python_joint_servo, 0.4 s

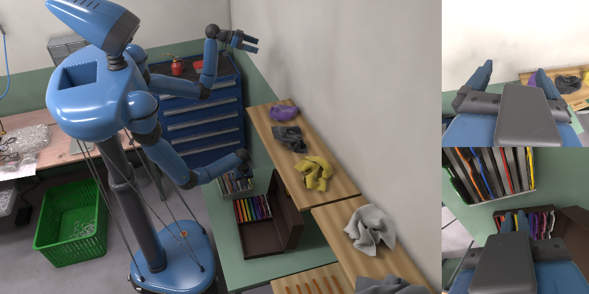R joints -19 12 77 0 -89 -66, 483 -74 101, 0 0 -100, 100 -8 0, 14. L joints 13 52 116 31 -102 -7, 676 234 743, 87 -32 -37, -35 -94 0, 94. Torso joints 801. Base. Camera 167 -1257 1463, 13 74 -66, 96 -26 -9
right.servo_j([-0.337, 0.206, 1.347, 0.000, -1.554, -1.158])
right.gripper.move(0.014)
left.servo_j([0.222, 0.915, 2.020, 0.542, -1.777, -0.114])
left.gripper.move(0.094)
torso.move(0.801)
base.move(0.000, 0.000, 0.000)

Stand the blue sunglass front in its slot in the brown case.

right.servo_j([-0.509, 0.221, 1.328, -0.002, -1.550, -1.027])
